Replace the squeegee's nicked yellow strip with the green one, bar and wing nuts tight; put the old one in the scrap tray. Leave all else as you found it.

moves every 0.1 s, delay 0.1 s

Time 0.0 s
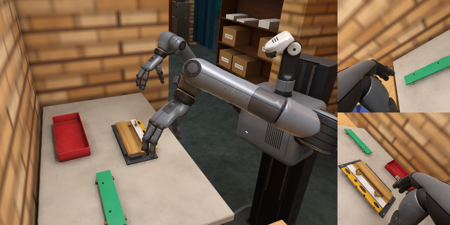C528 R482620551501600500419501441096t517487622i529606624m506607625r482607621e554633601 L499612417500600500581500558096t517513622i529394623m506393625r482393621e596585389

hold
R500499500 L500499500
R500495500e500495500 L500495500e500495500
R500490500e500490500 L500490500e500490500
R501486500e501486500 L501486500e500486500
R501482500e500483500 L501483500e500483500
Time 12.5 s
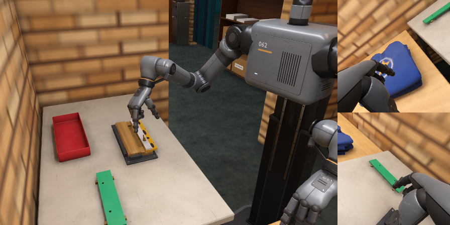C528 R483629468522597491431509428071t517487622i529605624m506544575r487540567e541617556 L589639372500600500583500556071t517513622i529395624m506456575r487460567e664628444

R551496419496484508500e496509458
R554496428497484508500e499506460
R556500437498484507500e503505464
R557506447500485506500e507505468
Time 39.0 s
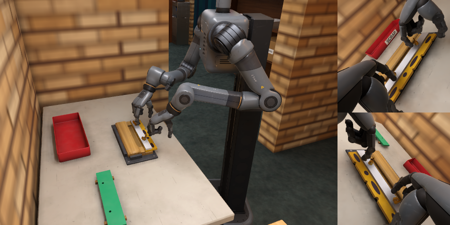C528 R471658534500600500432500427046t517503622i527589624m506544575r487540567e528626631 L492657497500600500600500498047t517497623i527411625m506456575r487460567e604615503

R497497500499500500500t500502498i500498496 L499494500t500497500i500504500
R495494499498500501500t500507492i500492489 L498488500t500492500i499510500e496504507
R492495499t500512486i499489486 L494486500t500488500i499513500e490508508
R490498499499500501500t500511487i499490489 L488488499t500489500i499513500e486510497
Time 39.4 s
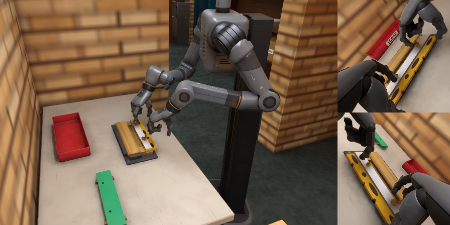C528 R470656534499600499432498427038t517508618i527582617m506544575r487540567e527626631 L492654497500600500600500498039t517492623i527417625m506456575r487460567e603616504

R489500498498500500500t500510492i499490495 L483494498t500490500i499512500e482511490
R489501497498500500500t500510497i499490498 L482499497t500492500i500506500
R490501498t500505500i500495500 L482500498t500493500i500504500
R491500499499500501500t500503500i500496500 L484500499t499500500i500500501
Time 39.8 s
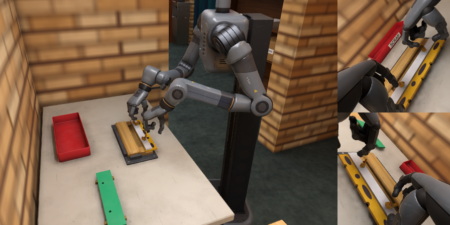C528 R465656533499600497432497427019t517521608i526569609m506544575r487540567e525626630 L485651496500600500600500498021t517480624i526430625m506456575r487460567e596621501

R493500499 L485500499t500499499i500506499m500500499r500500499
R493500499499500501500t500501500 L487501499t500499500i500502500m500501500
R493500499t500502500e493497502 L488500499t500496500i500502500
R494500498499500500500t500499500i500499500e490495505 L489500498
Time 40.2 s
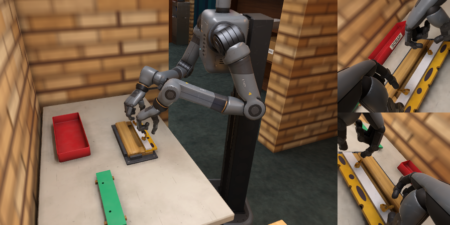C528 R462656532498600495432495427016t517523608i526567609m506544575r487540567e524625629 L478652496500600500600500498017t517478623i525433625m506456575r487460566e589624499

R495500499499500500500t500502499i500497499m500500498r500500499e490495506 L490500499t500499500i500502500
R495500499499500500500t500500499i500499500m500499500r500501500e492495505 L492500499t500495499i499506498m500500498r500500499
R496500499t500503499i500498499m500500499r500500499e495497503 L494500500t500499500i500501500m500499500r500500501
Rt500501500i500502500m500500501r500500501e498499501 L495500500t500499500i500498500r500500501
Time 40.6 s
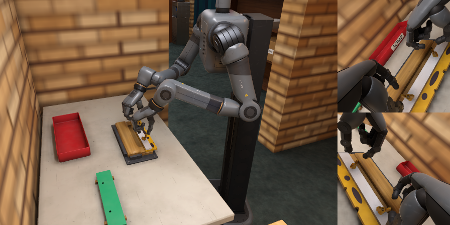C528 R460656532498600494432494427014t517524607i526565609m506544574r487540566e520623631 L474652495500600500600500498011t517475623i525436624m506457574r487460566e584625498

R499500500 Lr500500501
R499500500
L500500500
hold
R500501500t500502500i500498500 L500501500t500498500i500501500
R500505500499497500500t500504500i500495500 L500506500t500495500i500504500
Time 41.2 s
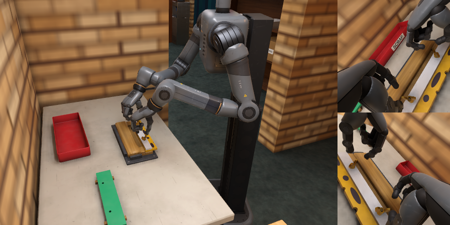C528 R459657531498600494432494427013t517525607i526567609m506544575r487540567e519622631 L473652495500600500600500498014t517475623i525433625m506456575r487460567e583626498

R500511500499493500500t500504500 L501511501500499500500
R500513500500492500500t500503500i500495500 L501513501i500504500
R500512500500493500500t500502500i500495500 L500512501500499500500t500497500i500504500
R500509500500496500500t500502500i500495500 L500509501t500497500i500504500
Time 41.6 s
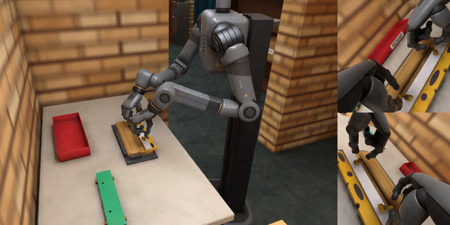C528 R459660531499600493438494422007t518529607i525562609m506544575r487540567e518622632 L473656495500600500600500498007t517470623i525437625m506456575r487460567e584626499

R500505500t500502500i500495500 L500505500t500497500i500504500
Rt500503500i500495500 Lt500497500i500504500
Rt500503500i500495500 Lt500497500i500504500
R500500500t500504500i500495500 L500500500t500497500i500504500
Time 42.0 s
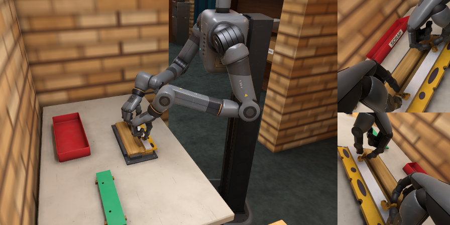C528 R459663531499600493441494420002t518532607i525556609m506544575r487540567e517621633 L473658495500600500600500499002t517467623i525442625m506456575r487460567e584626500

Rt500504500i500496500 Lt500497500i500504500
Rt500504500 Lt500497500i500505500
Rt499500500i500499500 Lt500496500i500505500
Rt500502499i500498498m500500499r500500499 Lt500499500i500502500
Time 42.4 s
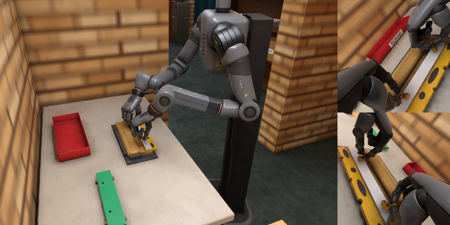C528 R459663531499600493440494420000t517535608i524552609m506544575r487540567e517622632 L473658495500600500600500499000t517464623i524446625m506456575r487460567e584626499

Rt501504498i500495497m500500497r500500497 Lt501497499i500504498m500500499r500500499
Rt501505497i499494496 Lt501493497i499508496m500500497r500500497
Ri500495497m500500497r500500497 Lt501490496i499510495
R500498500t501506498i500494497m500500497r500500497 L500498501t501491497m500500497r500500497
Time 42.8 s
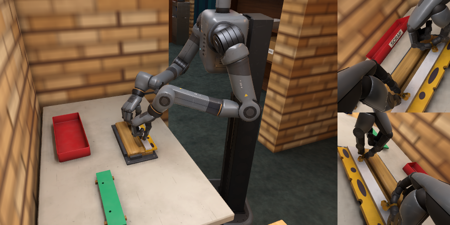C528 R459663531499600493440494420000t517536607i524551609m506544572r487540565e517622632 L473658495500600500600500499000t517463623i524448625m506456574r487460566e584626499

R501496501t501505498i500495497m500500497r500500497 L500496501m500500497r500500497
R501495501t501503499i500497499m500500497r500500497 L500496500m500500497r500500497
R500497500t501502499m500500497r500500497 L500496500t502491498m500500497r500500497
R500498500t501503499i500496498m500500497r500501498 L501497500m500500497r500500497
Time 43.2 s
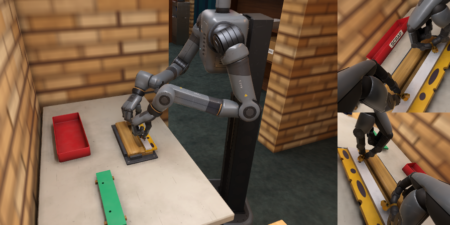C528 R459662531499600493440494420000t517536607i524551609m506544569r487540561e517621633 L473657495500600500600500499000t516462623i524448624m506456570r487460562e584626499

Rt501502499i500497498
Rm500500499r500501500 Lm500500497r500499497
Rm500500501
R500499500 L500499500
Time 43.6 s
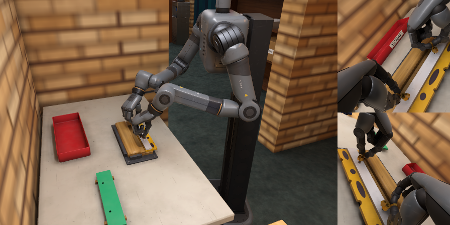C528 R459662531499600493440494420000t518536607i524551609m506544566r487541559e517621633 L473657495500600500600500499000t516461623i524448624m506456567r487459559e584626499

R500495500 L500496500t503492497m500499498r500499499
R500491501 L500492499
R499490502500504500500 L502490496
R498490505500509500500 L504490491
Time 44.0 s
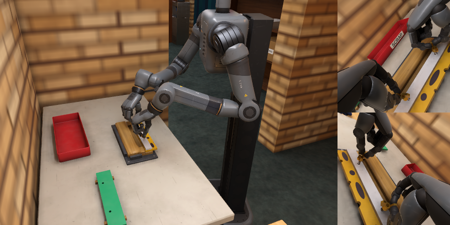C528 R459660531499600493440494420000t518535607i524551609m506544567r487541559e517621633 L473655495500600500600500499000t516461623i524448624m506455564r487458557e584626499

R494493513500513500500t500503499 L507493483
R490497521500516500500i500497498 L510498475
R487501526500518500500m500500499 L512501469
R486503528501519500500 L513502466
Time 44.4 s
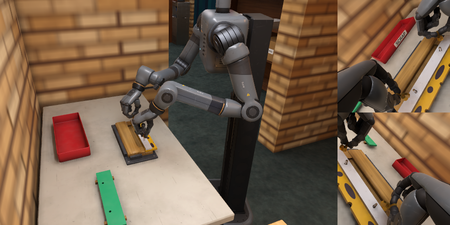C528 R456657537498600493427494432000t517535607i524551609m506544567r487541559e520623633 L476652488500600500600500499000t516462623i524448624m506455564r487458557e586624496

R485502528501519501500i500496498r500501499 L514502464
R485502528500519501500t501504498m500500499 L514502464500501500500
R485502528500519500500t501505498i499495497m500501498r500501498 L513504466
R485503529501519500500 L512507469
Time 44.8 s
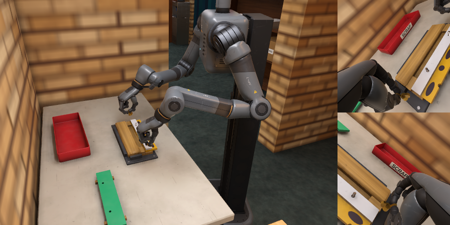C528 R449658549495600494411493455000t517535607i524551609m506544566r487542559e526625634 L482653473500600500600500498000t516462623i524448624m506455564r487458557e591620491

R486503528501519500500t501506497i499494496m500501498e504501500 L509512476
R486504526500518500500r500500499 L507518484
R489513522500515500500t502507497 L504521492
R492523516500510500500 L501521497
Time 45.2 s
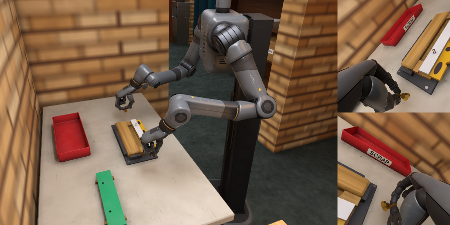C528 R443659560494600496402494482000t517536607i524551609m506545564r486543557e528626634 L487658463500600500600500498000t516462623i524448624m506455564r487458557e594618489

R496527508501505500500 L500518500
R499525503 L500515501
R500520501 L500511500
R500514500t501506498i499494497 L500508500
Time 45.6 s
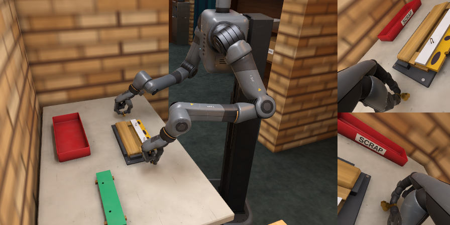C528 R440669565494600497401494492000t517536607i524551609m506545564r486542557e531627633 L487666462500600500600500498000t516462623i524448624m506455564r487458557e594618490

R500507500t501504499i500496498 L500504500
R501502500t501503499i500497498m500499501r500500501
Rm500499502r500499502
R500500500m500499503
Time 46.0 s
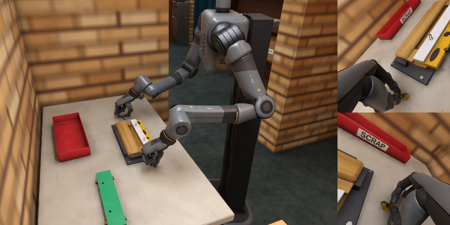C528 R440673565494600497401494492000t517536608i524551609m506545564r486542557e531627633 L487669462500600500600500498000t516462623i524448624m506455564r487458557e594619490

Ri500497499m500500502 Lt502494498i499507497r500499500
Rt500501500i500499500m500500499r500501499 Lt501498499i500502499r500499500
Rt500499500i500501500 L500499500t500501500i500499500r500501500
Rt500498500 Lt500501500i500499500r500501500e499502503
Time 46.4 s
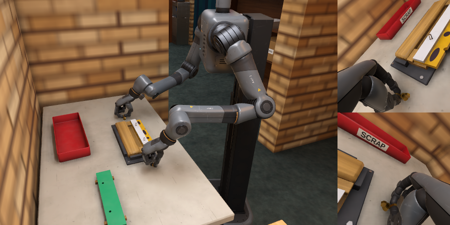C528 R440673565494600497401494492000t517536608i524551609m506544566r487542558e531627633 L487669462500600500600500498000t516462623i524447624m506455564r486457557e594619490

Rt500498500i500502500 Lt500502500i500498500
Rt500497500i500503500 Lt500502500i500498500
Rt500495500i501507500m500500501r500499501 Lt501506500i501493500m500501502r500500501
Rt500490500i501513500m500500505r500499504 Lt500512500i501488500m500501505r500501505
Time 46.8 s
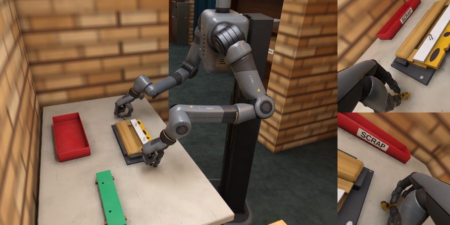C528 R440673565494600497401494492000t517533608i524553609m506544565r486543557e531627633 L487668462500600500600500498000t516464623i524445625m506455564r487458557e594619491

Rt501488500i502516500m500499507r500498506 Lt501517501i502483501m500500506
Rt500491501m500499507r500498506 Lt500519501i502481501m500500506r500501506
Rt500497500m500500505r500499505 Lt500518500i502482500m500500505r500501505
Lm500501505r500500504
